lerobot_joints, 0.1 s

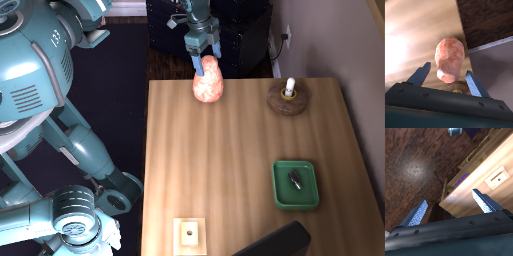R joints 105 51 -93 94 -80 98 -136, 482 -268 973, 0 0 -100, 0 100 0, 110. L joints 76 106 -78 132 85 -74 27, 312 422 882, 24 0 -97, 0 100 0, 84. Torso joints 308. Base. Camera 841 -493 1823, -35 55 -76, 84 54 0
{"right_j1.pos": 105.1, "right_j2.pos": 51.1, "right_j3.pos": -93.3, "right_j4.pos": 94.1, "right_j5.pos": -79.9, "right_j6.pos": 97.7, "right_j7.pos": -136.5, "right_grip.pos": 100, "left_j1.pos": 75.7, "left_j2.pos": 106.5, "left_j3.pos": -78.2, "left_j4.pos": 131.6, "left_j5.pos": 85.4, "left_j6.pos": -73.6, "left_j7.pos": 26.7, "left_grip.pos": 77, "t1.pos": 308.4, "forward.pos": 0.0, "left.pos": 0.0, "turn_left.pos": 0.0}

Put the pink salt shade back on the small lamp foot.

{"right_j1.pos": 105.1, "right_j2.pos": 51.1, "right_j3.pos": -93.3, "right_j4.pos": 94.1, "right_j5.pos": -79.9, "right_j6.pos": 97.7, "right_j7.pos": -136.5, "right_grip.pos": 100, "left_j1.pos": 75.7, "left_j2.pos": 106.5, "left_j3.pos": -78.2, "left_j4.pos": 131.7, "left_j5.pos": 85.4, "left_j6.pos": -73.6, "left_j7.pos": 26.7, "left_grip.pos": 40, "t1.pos": 308.4, "forward.pos": 0.0, "left.pos": 0.0, "turn_left.pos": 0.0}
